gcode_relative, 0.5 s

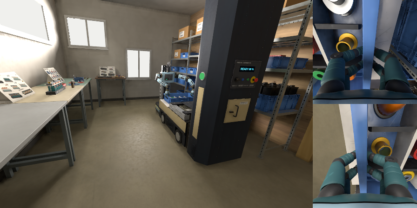R 583 -193 566, 1 0 -100, 1 100 0, 0, tips 19 -13 132, 19 0 122, -19 1 122, -19 -10 131. L 585 383 565, 0 0 -100, 0 100 0, 0, tips 18 11 130, 19 -5 124, -19 -2 123, -19 14 132. Base. Camera 2918 -1122 1220, -91 28 -30, 28 96 3

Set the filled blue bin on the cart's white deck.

T1 G91 G1 X0.4 Y0.1 Z-0.4 A0.0 B0.0 C0.0 S38.6
T1 M100 (thumb) 0.4 -13.0 -1.4
T1 M100 (index) 0.0 23.3 8.1
T1 M100 (middle) 0.0 23.1 8.1
T1 M100 (ring) 0.0 -14.3 -1.8
T2 G91 G1 X-0.1 Y0.1 Z0.8 A0.0 B0.0 C0.0 S41.5
T2 M100 (thumb) 0.1 11.7 -0.8
T2 M100 (index) 0.0 -18.1 5.1
T2 M100 (middle) 0.0 -20.8 5.3
T2 M100 (ring) 0.0 9.3 -2.0
